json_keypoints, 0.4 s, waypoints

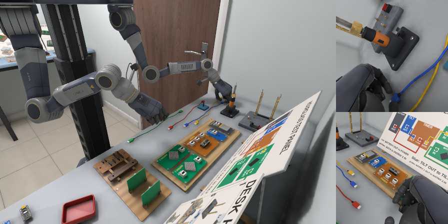R 495 30 108, -13 37 -92, 94 33 0, 14, tips 17 26 107, 17 68 107, 6 43 74, -10 40 66, -22 39 60. L 543 524 6, 4 34 -94, -100 9 -1, 6, tips 18 -32 106, 18 -62 107, 6 -43 73, -10 -40 65, -21 -39 59. Base. Camera 913 -362 491, -57 63 -53, 74 68 1
{"right": {"points": [510.7, -14.6, 218.1, 478.6, 23.9, 107.7, 511.0, 35.3, 107.6], "thumb": [17.0, 26.2, 106.7], "index": [17.3, 67.9, 107.4], "middle": [5.9, 43.2, 73.7], "ring": [-9.6, 40.0, 66.4], "little": [-21.5, 39.0, 60.0]}, "left": {"points": [539.0, 483.0, 119.0, 530.4, 524.8, 6.1, 556.3, 522.5, 6.2], "thumb": [17.7, -31.7, 105.8], "index": [17.9, -62.4, 106.9], "middle": [6.2, -43.1, 73.5], "ring": [-9.7, -40.0, 65.5], "little": [-21.4, -39.0, 59.2]}, "base": [0.0, 0.0, 0.000]}

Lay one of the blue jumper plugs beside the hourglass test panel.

{"right": {"points": [510.7, -14.5, 218.0, 478.5, 23.9, 107.6, 511.1, 35.4, 107.5], "thumb": [17.7, 26.0, 105.9], "middle": [5.8, 43.3, 73.8], "ring": [-9.7, 40.2, 66.3], "little": [-21.4, 39.0, 60.1]}, "left": {"points": [538.1, 483.0, 108.9, 528.8, 524.9, -4.0, 556.2, 522.5, -3.8], "thumb": [17.8, -30.6, 106.3], "index": [18.1, -63.1, 107.4], "middle": [6.2, -43.2, 74.1], "ring": [-9.7, -39.9, 65.9], "little": [-21.0, -39.0, 59.8]}, "base": [-0.1, 0.2, 0.000]}
